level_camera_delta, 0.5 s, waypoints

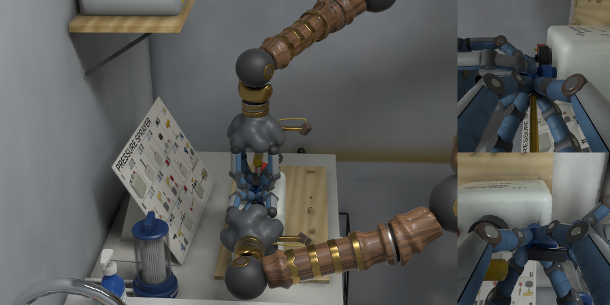R 40 852 1508, 0 100 1, -79 1 -61, 14, tips 0 -16 177, 18 -2 177, -2 18 177, -16 0 177. L 34 862 1446, 9 1 100, 70 71 -7, 7, tips 0 12 178, 13 0 178, 0 -15 179, -13 1 179. Base. Camera 1084, -1 45 89, 100 3 0

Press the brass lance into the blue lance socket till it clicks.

R500510490500500500486t500526482i463502473m502463472r537500472 L503498517500500500493t500472480i462500469m500541468r541499467 B500500500
